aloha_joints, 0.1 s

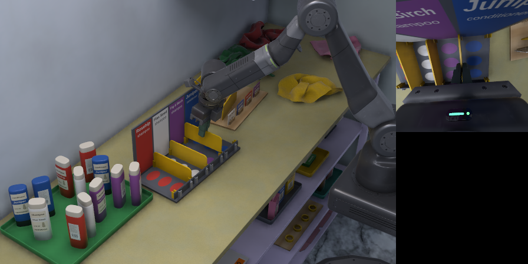R joints -28 42 84 -7 46 35, 586 186 85, 17 0 -99, -5 -100 0, 2. Torso joints 433. Base. Camera -291 1509 1212, 46 -68 -58, -83 -56 0
[-0.489, 0.725, 1.462, -0.116, 0.808, 0.616, 0.02, 0.433, 0.000, 0.000, 0.000]

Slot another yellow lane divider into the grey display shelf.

[-0.489, 0.746, 1.472, -0.120, 0.776, 0.622, 0.00, 0.433, 0.000, 0.000, 0.000]
